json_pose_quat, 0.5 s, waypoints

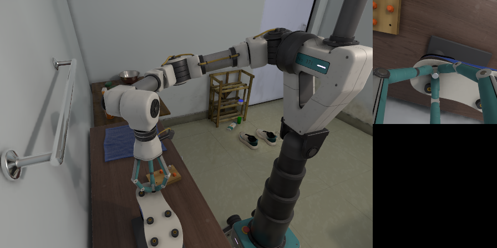R 557 8 170, 0 0 -100, 11 99 0, 10, tips 0 -11 198, 11 6 199, -9 6 199. Base. Camera 585 476 701, -24 -81 -54, -96 29 0
{"arm": {"position": [0.557, 0.008, 0.170], "rotation": [0.002, -0.056, -0.998, -0.002], "gripper": 0.010, "thumb": [0.000, -0.011, 0.198], "index": [0.011, 0.006, 0.199], "middle": [-0.009, 0.006, 0.199]}, "base": [0.000, 0.000, 0.000]}

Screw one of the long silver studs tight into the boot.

{"arm": {"position": [0.557, 0.008, 0.171], "rotation": [0.003, -0.051, -0.999, -0.003], "gripper": 0.000, "thumb": [0.000, -0.009, 0.198], "index": [0.008, 0.004, 0.198], "middle": [-0.007, 0.004, 0.198]}}
